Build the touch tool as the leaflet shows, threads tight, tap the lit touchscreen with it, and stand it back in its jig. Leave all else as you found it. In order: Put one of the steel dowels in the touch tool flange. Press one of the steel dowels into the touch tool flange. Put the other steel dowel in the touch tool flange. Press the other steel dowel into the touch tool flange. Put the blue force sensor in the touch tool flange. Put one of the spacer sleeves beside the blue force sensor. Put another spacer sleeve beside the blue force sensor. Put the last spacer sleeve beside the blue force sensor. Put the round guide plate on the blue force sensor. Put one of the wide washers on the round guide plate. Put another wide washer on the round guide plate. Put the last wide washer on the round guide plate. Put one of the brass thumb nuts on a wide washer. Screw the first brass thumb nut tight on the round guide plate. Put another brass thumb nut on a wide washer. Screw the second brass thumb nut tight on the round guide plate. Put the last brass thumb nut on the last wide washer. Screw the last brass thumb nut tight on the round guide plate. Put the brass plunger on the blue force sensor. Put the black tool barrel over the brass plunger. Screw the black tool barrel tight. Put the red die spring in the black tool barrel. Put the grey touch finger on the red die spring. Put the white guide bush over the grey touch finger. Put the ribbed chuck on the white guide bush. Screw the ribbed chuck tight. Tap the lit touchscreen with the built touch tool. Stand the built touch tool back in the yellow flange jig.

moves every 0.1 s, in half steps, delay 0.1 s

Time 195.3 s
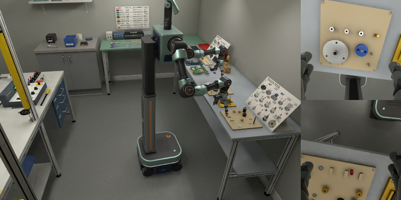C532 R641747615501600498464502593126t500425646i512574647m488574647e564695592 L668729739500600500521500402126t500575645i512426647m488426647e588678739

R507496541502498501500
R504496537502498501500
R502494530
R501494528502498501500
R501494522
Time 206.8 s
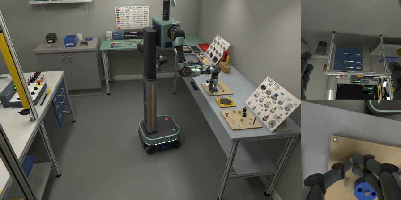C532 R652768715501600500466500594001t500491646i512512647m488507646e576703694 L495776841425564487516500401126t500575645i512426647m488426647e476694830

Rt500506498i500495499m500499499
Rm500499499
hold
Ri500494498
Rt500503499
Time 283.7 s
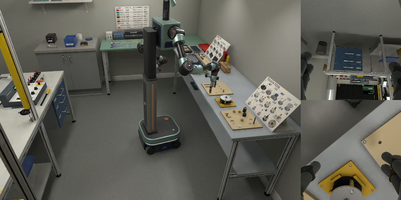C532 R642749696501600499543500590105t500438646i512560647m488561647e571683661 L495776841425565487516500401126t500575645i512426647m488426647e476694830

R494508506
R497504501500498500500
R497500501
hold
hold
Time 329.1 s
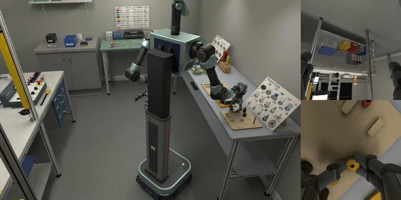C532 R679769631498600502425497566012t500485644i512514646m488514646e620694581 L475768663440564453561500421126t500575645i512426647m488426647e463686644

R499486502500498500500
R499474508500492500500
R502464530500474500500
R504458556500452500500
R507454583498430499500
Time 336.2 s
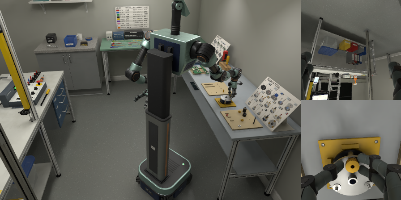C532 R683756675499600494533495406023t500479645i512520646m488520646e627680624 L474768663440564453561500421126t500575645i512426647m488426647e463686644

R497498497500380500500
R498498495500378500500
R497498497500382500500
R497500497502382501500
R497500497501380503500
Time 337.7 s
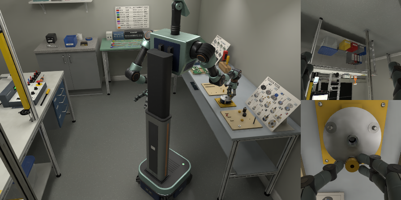C532 R683756674501600502462499592024t500479645i512520646m488520646e625685619 L474768663440564453561500421126t500575645i512426647m488426647e463686644

R500498500498382499500
R498498499498382499500
R497498501498380499500
R499498502498378499500
R499498502498380499500
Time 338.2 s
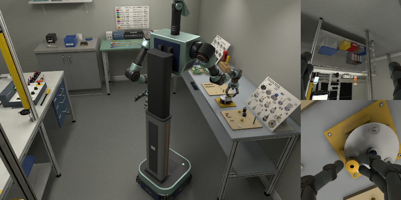C532 R683756674500600501401500512024t500479645i512520646m488520646e626683620 L474768663440564453561500421126t500575645i512426647m488426647e463686644

R498498499499382497500t500502500i500499500m500498500
R496498499499418497500t500504500i500496500m500496500
R497498497500466500500
Rt500504500m500496500
R501498498500500500500t500502500i500496500m500496500
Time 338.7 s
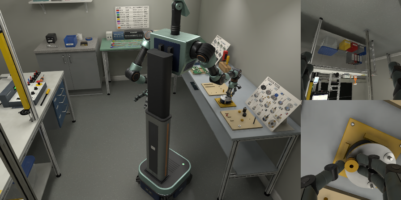C532 R683756674500600500416500446018t500482645i512517646m488517646e626683620 L474768663440564453561500421126t500575645i512426647m488426647e463686644

Rt500499500m500496500
Ri500496500m500501500
Rt500505498i500498499m500497499
Rt500511496i500494497m500493497
Rt500514495i500492496m500491496
R498498499500502500500t500510496i500493497m500492497
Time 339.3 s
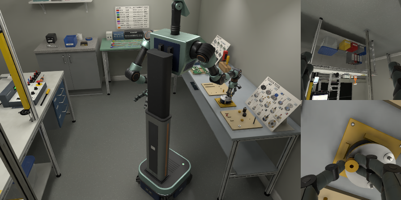C532 R683756674500600500416500446013t500484645i512514646m488514646e626683621 L474768663440564453561500421126t500575645i512426647m488426647e463686644

R499498497500538500500
R499498497501584498500
R499498497501612498500
R497498497500620500500t500509497i500493498
R497498497502618501500t500511496i500491497m500491497
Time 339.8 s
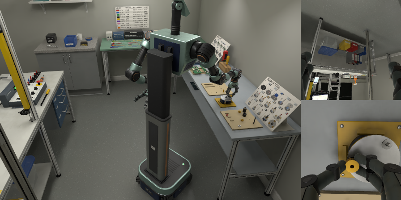C532 R683756674501600500400501502012t500485645i512514646m488514646e626683621 L474768663440565453561500421126t500575645i512426647m488426647e463686644

R497498497502620501500t500513495i500490497m500490497
R497498497502620501500t500514494i500490496m500490496
R497498497500622500500m500489496
R497498497500620500500t500514494i500490496
R496498499500620500500
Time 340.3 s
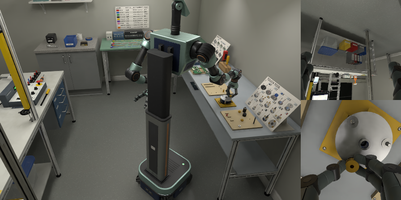C532 R683756674500600500453500588011t500485645i512513646m488514646e626684620 L474768663440564453561500421126t500575645i512426647m488426647e463686644

R496498499500622500500
R496498499500622500500
R498498499503620499500
R498498499503618499500
R498498499500618500500
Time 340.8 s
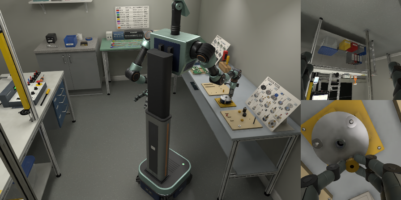C532 R683757674501600500564499577011t500485645i512513646m488513646e625684620 L474768663440564453561500421126t500575645i512426647m488426647e463686644

R498498499500618500500
R498498499500620500500
R498498499503622499500
R498498499502622501500
R500498500500620500500
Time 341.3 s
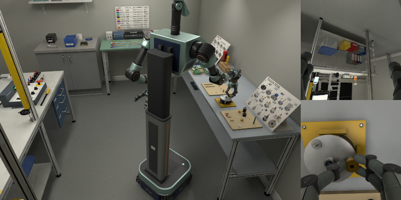C532 R682757674501600500600499493011t500485645i512513646m488513646e625684620 L474768663440564453561500421126t500575645i512426647m488426647e463686644

R500498500500620500500m500490496
R500498500501618498500
R500498500503620499500
R500498500502620501500
R501498498500618500500
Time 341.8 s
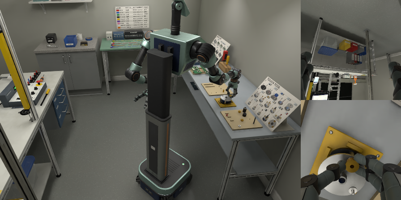C532 R683757674501600500531500405011t500485645i512513646m488513646e626683620 L474768663440564453561500421126t500575645i512426647m488426647e463686644

R501498498500618500500t500507497i500495498m500495498
R501498498500620500500t500499500i500501500m500501500
R501498498502598501500t500498500i500502500m500502500
R499498497500550500500t500497500i500503500m500503500
R498498499t500497500i500503500m500503500
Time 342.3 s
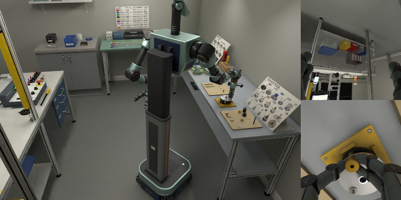C532 R683757674500600500451500413015t500483645i512515646m488516646e626683621 L474768663440564453561500421126t500575645i512426647m488426647e463686644

hold
hold
hold
R497498497500454500500
R496498499500406500500
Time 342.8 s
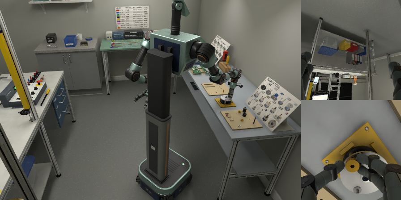C532 R683757675500600500452500412020t500480645i512518646m488518646e626683621 L474768663440564453561500421126t500575645i512426647m488426647e463686644

R496498499500384500500i500501500m500501500
R498498499500382500500t500499500i500502500
R497498497500380500500m500502500
R497498497500378500500t500498500
R497498497500380500500
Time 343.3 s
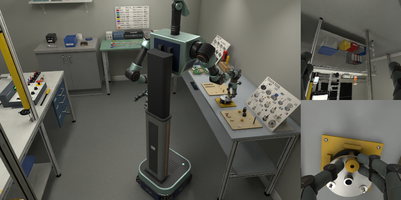C532 R683757674500600500551500414023t500480645i512519646m488520646e626683620 L474768663440564453561500421126t500575645i512426647m488426647e463686644

R499498497500382500500
R499498497500382500500i500501500
R499498497500380500500
R499498497500380500500
R499498496500380500500t500500501i500500501
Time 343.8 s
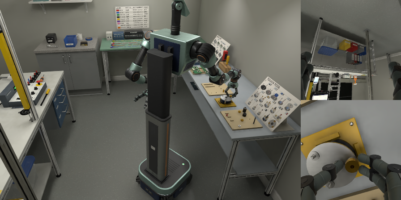C532 R682757674500600500600500502025t500479645i512520646m488520646e626684620 L474768663440564453561500421126t500575645i512426647m488426647e463686644

R499498496498380499500
R499498496498380499500
R499498497500382500500
R501498498500382500500
R501498498500382500500
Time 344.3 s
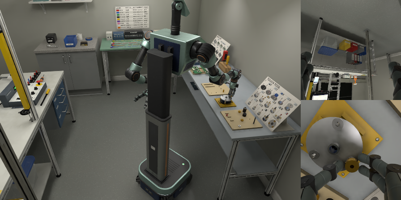C532 R683757674500600500547500589025t500478646i512520647m488520646e626684620 L474768663440564453561500421126t500575645i512426647m488426647e463686644

R501496498500380500500
R501498498500380500500
R500498500498380499500
R500498500498382499500
R499498502500380500500
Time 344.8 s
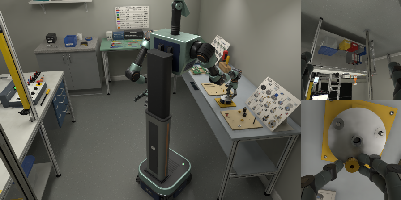C532 R683757674501600500446501584025t500478646i512520647m488520646e626683620 L474768663440564453561500421126t500575645i512426647m488426647e463686644

R500498500500378500500
R500496500500380500500
R500498500500382500500
R498498499500382500500
R498498499498384499500t500503500i500497500m500499501
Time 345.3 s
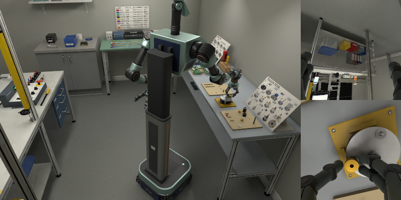C532 R683757674500600500400500493025t500478646i512520647m488520646e626683620 L474768663440564453561500421126t500575645i512426647m488426647e463686644

R498498499498414499500t500506500i500494500m500496501
R497498501500458500500m500495500
R498498499t500506500i500494500m500494500
Rt500501500i500499500m500494500
Rt500502499i500497499m500499499
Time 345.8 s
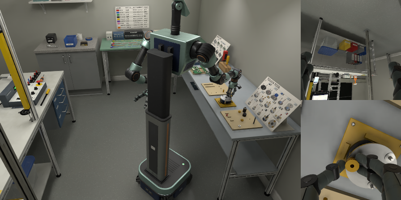C532 R683756674500600500416500446016t500483646i512516648m488516648e626683621 L474768663440564453561500421126t500575645i512426647m488426647e463686644

Rt500508496i500493497m500495497
Rt500514494i500489496m500491496
R499498497500502500500
R499498497500534500500
R499498497501580498500
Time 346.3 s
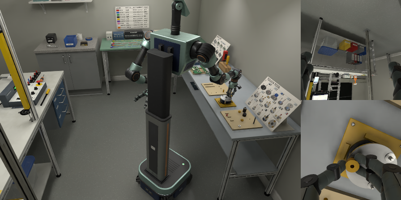C532 R683757674500600500412500453012t500485645i512514647m488514646e626683621 L475768663440564453561500421126t500575645i512426647m488426647e463686644

R499496497501610498500
R497496497502616501500
R497498497502618501500t500514494i500489496m500491497
R499498497500620500500t500516493i500488495m500490496
R497496497500618500500i500487495m500489496
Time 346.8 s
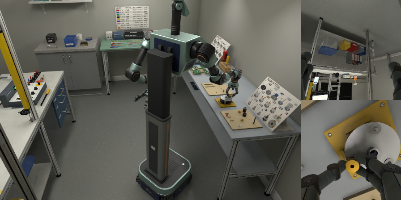C532 R683757674500600500414500551012t500485645i512514647m488514646e626683620 L475768663440564453561500421126t500575645i512426647m488426647e463686644

R496496499501620498500
R496498499501622498500
R498498499502622501500
R498498499502618501500
R498496499500620500500
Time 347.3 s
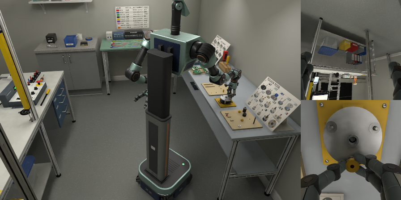C532 R683757674500600500502500600011t500485645i512514647m488514646e626684620 L474768663440564453561500421126t500575645i512426647m488426647e463686644

R498496499500622500500
R498498499501620498500
R498498499501622498500
R498498499502618501500
R498498499502618501500
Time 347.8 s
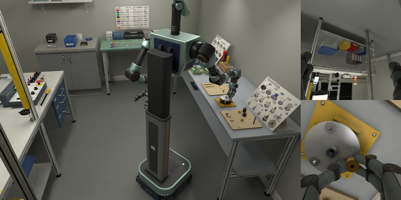C532 R682757674500600500588500547011t500485645i512514647m488514646e626684620 L474768663440564453561500421126t500575645i512426647m488426647e463686644

R498496499500622500500
R498496499500622500500
R500498500500620500500
R500498500501618498500
R500496500501620498500
